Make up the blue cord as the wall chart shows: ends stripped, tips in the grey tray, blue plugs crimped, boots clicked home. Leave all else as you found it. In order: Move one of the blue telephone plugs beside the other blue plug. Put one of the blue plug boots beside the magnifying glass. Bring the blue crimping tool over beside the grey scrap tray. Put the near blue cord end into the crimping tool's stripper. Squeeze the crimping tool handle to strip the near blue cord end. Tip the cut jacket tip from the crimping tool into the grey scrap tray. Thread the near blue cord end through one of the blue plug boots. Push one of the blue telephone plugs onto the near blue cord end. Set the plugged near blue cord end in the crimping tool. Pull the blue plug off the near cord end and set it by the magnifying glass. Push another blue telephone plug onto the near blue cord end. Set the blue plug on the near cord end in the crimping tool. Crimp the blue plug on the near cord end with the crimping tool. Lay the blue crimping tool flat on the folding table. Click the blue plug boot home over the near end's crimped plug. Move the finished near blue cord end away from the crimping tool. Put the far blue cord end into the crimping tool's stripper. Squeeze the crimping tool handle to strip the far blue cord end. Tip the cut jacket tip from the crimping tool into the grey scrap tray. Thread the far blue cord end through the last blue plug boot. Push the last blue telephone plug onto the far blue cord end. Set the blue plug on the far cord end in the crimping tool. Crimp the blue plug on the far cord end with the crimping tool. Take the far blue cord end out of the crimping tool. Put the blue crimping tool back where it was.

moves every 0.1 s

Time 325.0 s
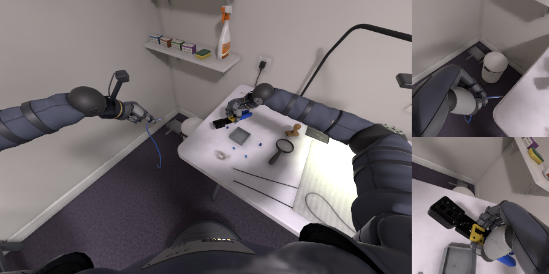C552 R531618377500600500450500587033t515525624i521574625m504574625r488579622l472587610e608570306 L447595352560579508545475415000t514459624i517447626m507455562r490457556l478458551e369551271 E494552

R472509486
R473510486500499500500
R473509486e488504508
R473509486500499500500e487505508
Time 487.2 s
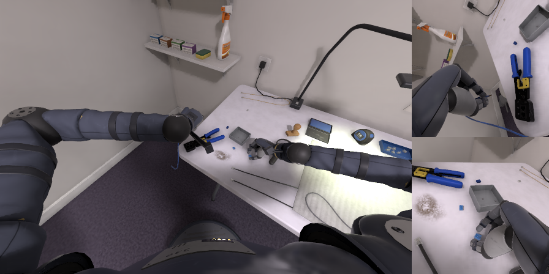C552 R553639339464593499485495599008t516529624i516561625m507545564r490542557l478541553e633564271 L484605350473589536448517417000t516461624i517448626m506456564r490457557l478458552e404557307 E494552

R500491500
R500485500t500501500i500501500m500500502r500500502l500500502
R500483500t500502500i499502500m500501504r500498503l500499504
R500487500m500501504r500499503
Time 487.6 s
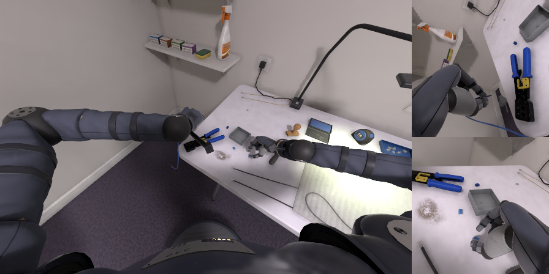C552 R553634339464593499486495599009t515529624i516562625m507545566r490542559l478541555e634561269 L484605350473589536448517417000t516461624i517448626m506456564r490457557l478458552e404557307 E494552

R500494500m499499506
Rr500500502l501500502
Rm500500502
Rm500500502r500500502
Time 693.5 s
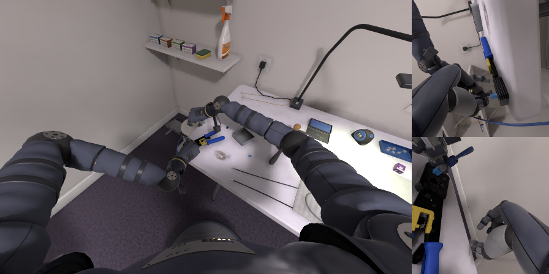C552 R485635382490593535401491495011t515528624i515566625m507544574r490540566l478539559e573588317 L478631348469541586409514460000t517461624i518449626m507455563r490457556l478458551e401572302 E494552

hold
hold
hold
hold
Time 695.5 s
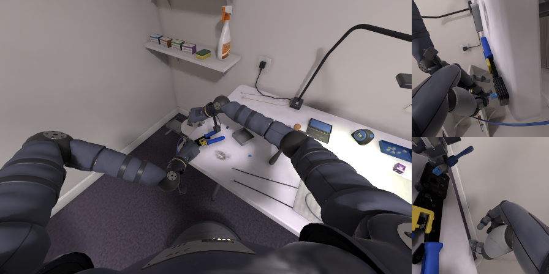C552 R485635382490593535401491495011t515528624i515566625m507544574r490540566l478539559e572588317 L478631348469541586409514460000t517461624i518449626m507455563r490457556l478458551e401572302 E494552

hold
hold
hold
hold
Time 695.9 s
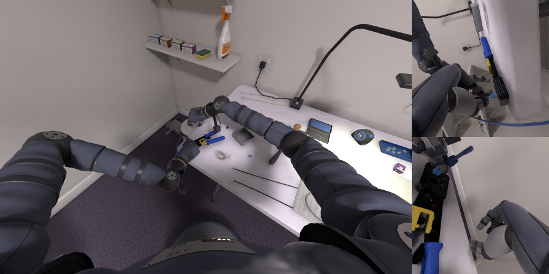C552 R485635382490593535401491495011t515528624i515566625m507544574r490540566l478539559e572588317 L478631348469541586409514460000t517461624i518449626m507455563r490457556l478458551e401572302 E494552

hold
hold
hold
hold
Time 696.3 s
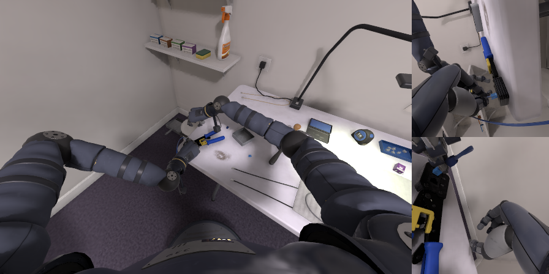C552 R485635382490593535401491495011t515528624i515566625m507544574r490540566l478539559e572588317 L478631348469541586409514460000t517461624i518449626m507455563r490457556l478458551e401572302 E494552

hold
hold
hold
hold
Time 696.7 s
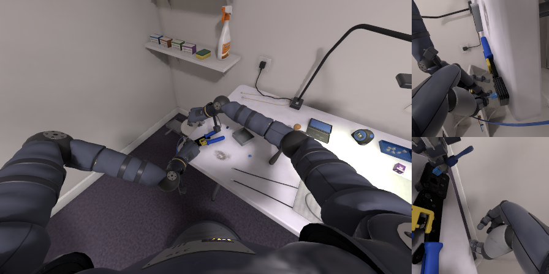C552 R485635382490593535401491495011t515528624i515566625m507544574r490540566l478539559e572588317 L478631348469541586409514460000t517461624i518449626m507455563r490457556l478458551e401572302 E494552

hold
Lt502482493
hold
hold
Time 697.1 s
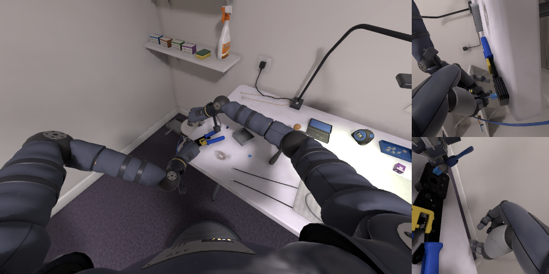C552 R485635382490593535401491495011t515528624i515566625m507544574r490540566l478539559e573588317 L478631348469541586409514460000t516461624i518449626m507455563r490457556l478458551e401572302 E494552

hold
L501500500500500504500
L502500501499500507500e509494507
L502500501498500509500
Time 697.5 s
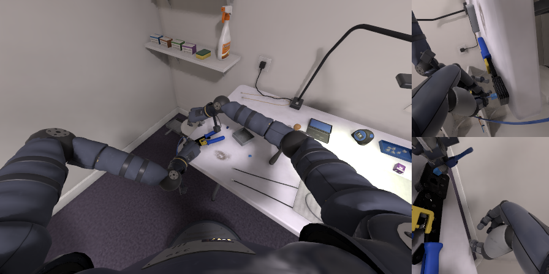C552 R486635382490593535401491495011t515528624i515566625m507544574r490540566l478539559e573588317 L479631348466540585409507460000t516461624i518449626m507455563r490457556l478458551e403571303 E494552

L502500501498500509500
L502501501498500509500
L502500501499500508500
L502500500499500505500
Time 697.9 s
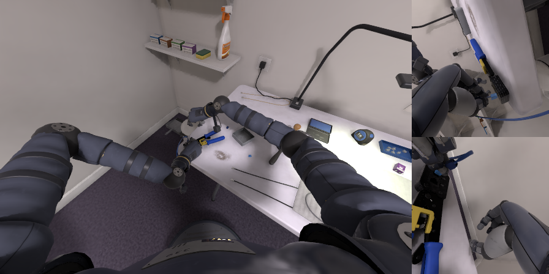C552 R485635382490593535401491495011t515528624i515566625m507544574r490540566l478539559e573588317 L479631348461537584409495460000t516461624i518449626m507455563r490457556l478458551e407569306 E494552

hold
hold
hold
hold
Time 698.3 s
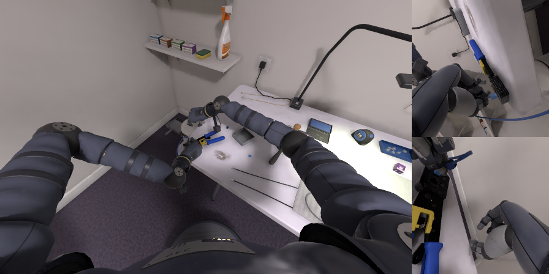C552 R485635382490593535401491495011t515528624i515566625m507544574r490540566l478539559e573588317 L479631348461537584409494460000t516461624i518449626m507455563r490457556l478458551e407569306 E494552

hold
hold
hold
hold
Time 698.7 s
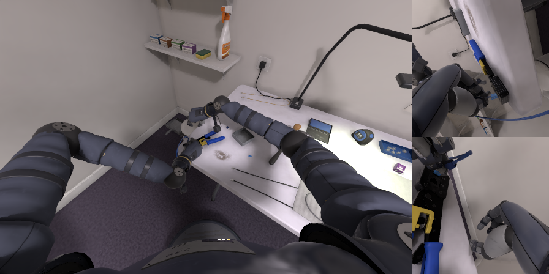C552 R485635382490593535401491495011t515528624i515566625m507544574r490540566l478539559e573588317 L479631348461537584409494460000t516461624i518449626m507455563r490457556l478458551e407569306 E494552

hold
hold
hold
hold
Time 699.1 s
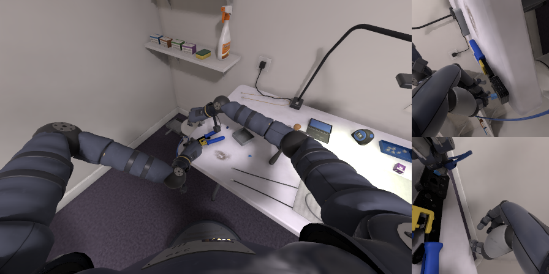C552 R485635382490593535401491495011t515528624i515566625m507544574r490540566l478539559e573588317 L479631348461537584409494460000t516461624i518449626m507455563r490457556l478458551e407569306 E494552

hold
hold
hold
hold
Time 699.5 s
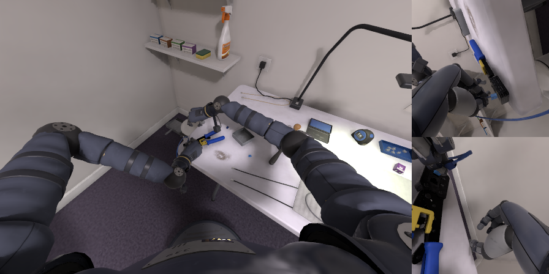C552 R485635382490593535401491495011t515528624i515566625m507544574r490540566l478539559e573588317 L479631348461537584409494460000t516461624i518449626m507455563r490457556l478458551e407569306 E494552

Lt504482493i503521490
hold
hold
Li504519491
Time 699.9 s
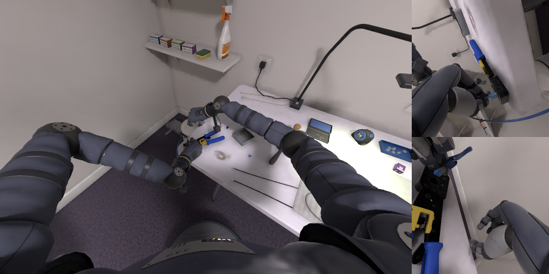C552 R485635382490593535401491495011t515528624i515566625m507544574r490540566l478539559e573588317 L479631348461537584409494460000t517461624i517450625m507455563r490457556l478458551e407569306 E494552

hold
hold
hold
hold
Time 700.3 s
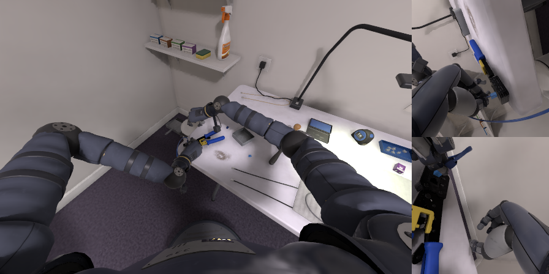C552 R485635382490593535401491495011t515528624i515566625m507544574r490540566l478539559e573588317 L479631348461537584409494460000t517461624i517450625m507455563r490457556l478458551e407569306 E494552

hold
hold
hold
hold
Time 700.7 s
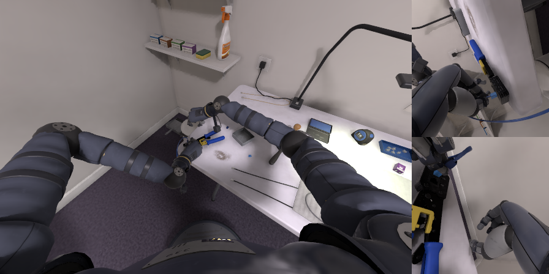C552 R485635382490593535401491495011t515528624i515566625m507544574r490540566l478539559e573588317 L479631348461537584409494460000t517461624i517450625m507455563r490457556l478458551e407569306 E494552

hold
hold
Lt502482493
hold
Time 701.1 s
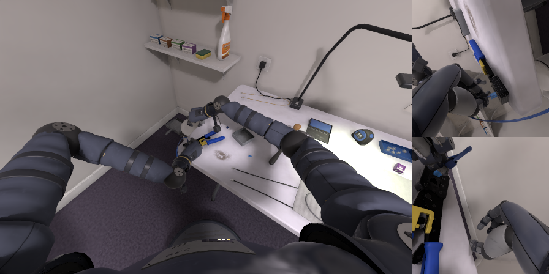C552 R485635382490593535401491495011t515528624i515566625m507544574r490540566l478539559e573588317 L479631348461537584409494460000t516461624i517450625m507455563r490457556l478458551e407569306 E494552

hold
hold
hold
hold
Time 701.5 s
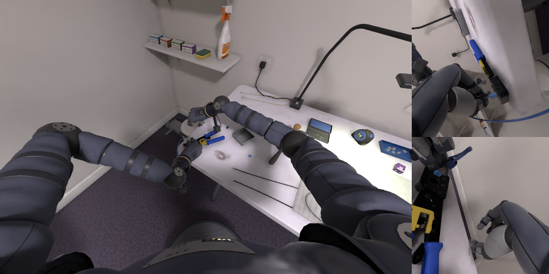C552 R485635382490593535401491495011t515528624i515566625m507544574r490540566l478539559e573588317 L479631348461537584409494460000t516461624i517450625m507455563r490457556l478458551e407569306 E494552

hold
hold
hold
hold
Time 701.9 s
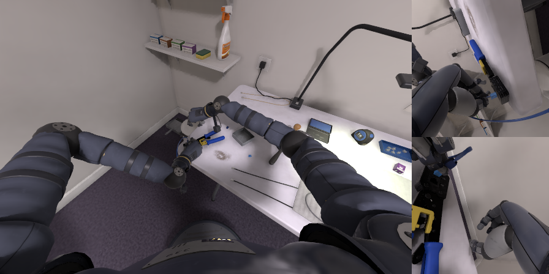C552 R485635382490593535401491495011t515528624i515566625m507544574r490540566l478539559e573588317 L479631348461537584409494460000t516461624i517450625m507455563r490457556l478458551e407569306 E494552

hold
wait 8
Lt501482493i504520491
L500500500500501500500
hold
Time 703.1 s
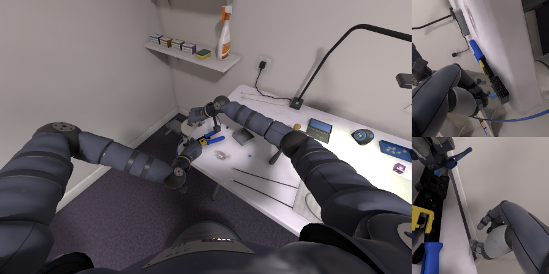C552 R485635382490593535401491495011t515528624i515566625m507544574r490540566l478539559e573588317 L479631348461537584408494461000t515461624i517449625m507455563r490457556l478458551e407569306 E494552

L499500500499502501500
L499500500498503501500
L499500500498503501500
L499500500499503501500
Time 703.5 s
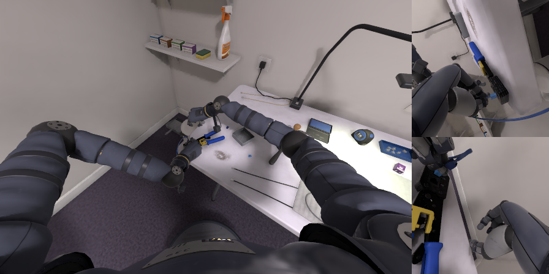C552 R485635382490593535401491495011t515528624i515566625m507544574r490540566l478539559e573588317 L479631348464539585407492464000t515461624i517449625m507455563r490457556l478458551e406567306 E494552

L499500500499502500500
L500500500498502500500
L500500500498502501500e496499498
hold
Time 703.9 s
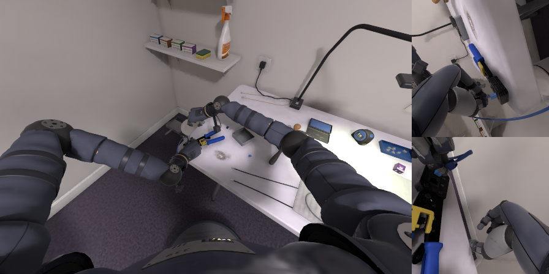C552 R485635382490593535401491495011t515528624i515566625m507544574r490540566l478539559e573588317 L479631348466540585406490467000t515461624i517449625m507455563r490457556l478458551e404566305 E494552

hold
hold
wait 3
L500501500
hold
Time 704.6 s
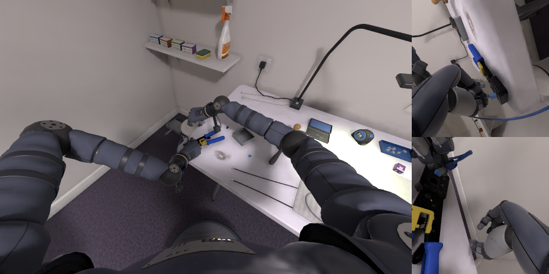C552 R485635382490593535401491495011t515528624i515566625m507544574r490540566l478539559e573588317 L479631348466540585406490468000t515461624i517449625m507455563r490457556l478458551e404566305 E494552

hold
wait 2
L501500500
hold
hold
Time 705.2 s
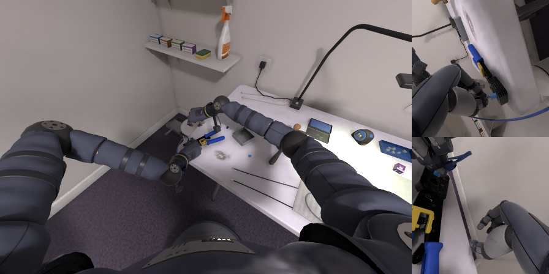C552 R485635382490593535401491495011t515528624i515566625m507544574r490540566l478539559e572588317 L479632348466540585406490468000t515461624i517449625m507455563r490457556l478458551e404566305 E494552

hold
L500500499
hold
hold
L500501500
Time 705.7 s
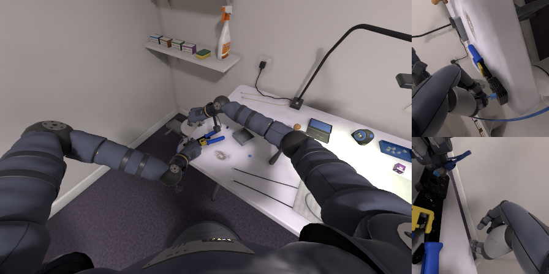C552 R485635382490593535401491495011t515528624i515566625m507544574r490540566l478539559e572588317 L479632348467540585406490468000t515461624i517449625m507455563r490457556l478458551e404567305 E494552

hold
hold
hold
hold
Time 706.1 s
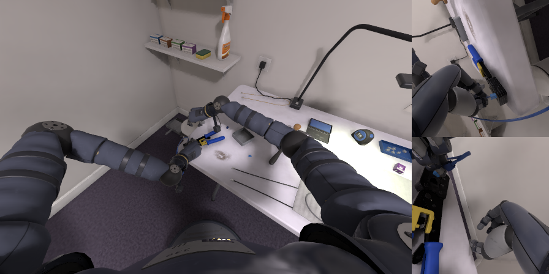C552 R485635382490593535401491495011t515528624i515566625m507544574r490540566l478539559e572588317 L479632348466540585406490468000t515461624i517449625m507455563r490457556l478458551e404567305 E494552

L501500500
L500500500502500497500
L499500499503500495500
L498501499503500494500
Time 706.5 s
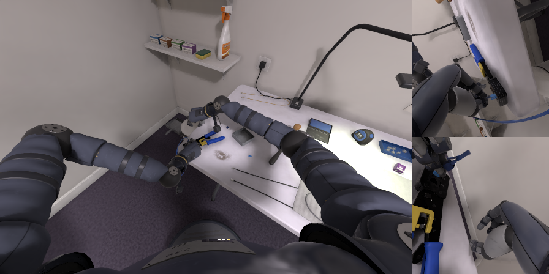C552 R485635382490593535401491495011t515528624i515566625m507544574r490540566l478539559e573588317 L479632348468539586406496467000t515461624i517449625m507455563r490457556l478458551e403568304 E494552

L498501499503501494500
L498502499504501494500
L498502499503500495500
hold
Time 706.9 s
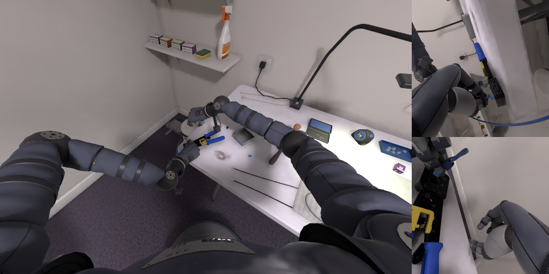C552 R485635382490593535401491495011t515528624i515566625m507544574r490540566l478539559e573588317 L479633348472538588405505468000t515461624i517449625m507455563r490457556l478458551e401572302 E494552

L500500500501500499500
hold
hold
hold
hold
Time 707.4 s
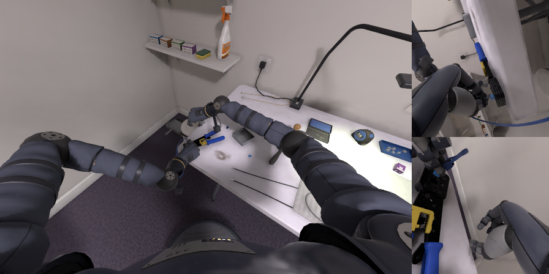C552 R485635382490593535401491495011t515528624i515566625m507544574r490540566l478539559e573588317 L479633348472538588405505468000t515461624i517449625m507455563r490457556l478458551e400572301 E494552

L500501500
L500502500
L500503499
L499503499
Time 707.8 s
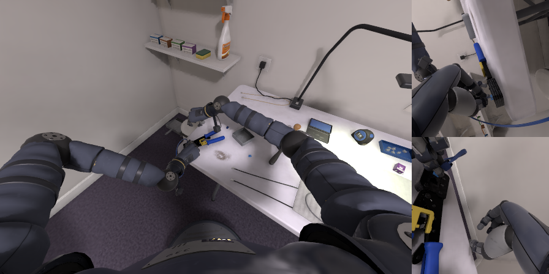C552 R485635382490593535401491495011t515528624i515566625m507544574r490540566l478539559e572588317 L479634348472538588405505468000t515461624i517449625m507455563r490457556l478458551e401573301 E494552

L499502500
hold
hold
Lt504482493
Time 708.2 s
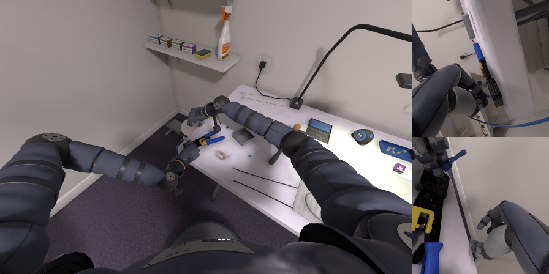C552 R485635382490593535401491495011t515528624i515566625m507544574r490540566l478539559e572588317 L478634348472538588405505468000t515461624i517449625m507455563r490457556l478458551e400573301 E494552

hold
hold
hold
L500500500
hold
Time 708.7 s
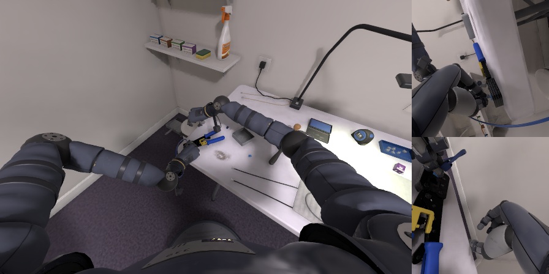C552 R485635382490593535401491495011t515528624i515566625m507544574r490540566l478539559e572588317 L478634348472538588405505468000t515461624i517449625m507455563r490457556l478458551e400573301 E494552

hold
Lt502491497i502510496
Lt499500500i500501500
Lt500502500i500499500
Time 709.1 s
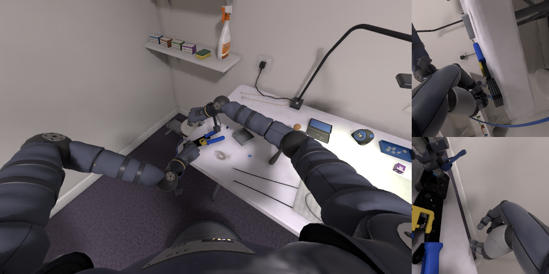C552 R485635382490593535401491495011t515528624i515566625m507544574r490540566l478539559e572588317 L478634348472538588405505468000t515461624i517448626m507455563r490457556l478458551e400573301 E494552

Lt500503500i499498500
Lt501503500i500496500
Lt500506500i498487500m500501503r500501502l500501501
Lt501507500i498482500m500501507r500503503l501503503
